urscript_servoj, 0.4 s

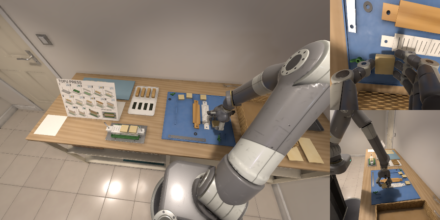R joints 29 35 17 121 -30 29 -11, 509 -108 85, 3 0 -100, 99 15 3, 46, tips 0 -36 176, 30 31 178, 0 33 178, -30 33 178. Torso joints 874. Base. Head 10 55. Camera 11 169 873, 57 10 -82, 17 -99 0
servoj([0.5068, 0.6121, 0.3022, 2.1061, -0.5153, 0.5126, -0.1921])
rq_move(178)
set_thumb([0.000, -0.036, 0.176])
set_index([0.030, 0.031, 0.178])
set_middle([0.000, 0.033, 0.178])
set_ring([-0.030, 0.033, 0.178])
set_torso([0.874])
set_base([0.000, 0.000, 0.0000])
set_head([0.1734, 0.9582])

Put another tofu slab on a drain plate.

servoj([0.2986, 0.5294, 0.3048, 2.1871, -0.4753, 0.5119, 0.0111])
rq_move(184)
set_thumb([0.000, -0.034, 0.176])
set_middle([0.000, 0.032, 0.178])
set_ring([-0.030, 0.032, 0.178])
set_base([0.000, 0.000, 0.0001])
